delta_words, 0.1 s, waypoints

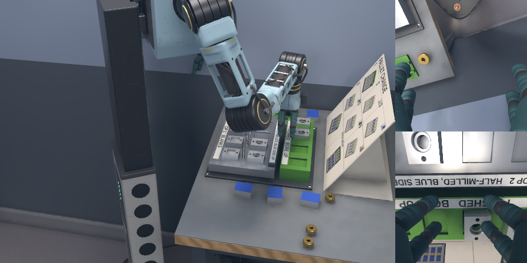R 260 866 1337, 1 100 0, 24 0 97, 50, tips 19 -33 131, 19 33 131, -19 33 131, -19 -33 131. L 29 818 1634, 0 100 0, -85 0 52, 112, tips 19 66 131, 19 -66 131, -19 -66 131, -19 66 131. Base. Camera 922, -2 55 84, 100 3 0

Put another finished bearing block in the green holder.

R left 66 down 5 near 18 tipaway 0 close 1t500500500i500501500m500500500r500500500 L left 1 tipaway 0t500500500r500500500 B500500500
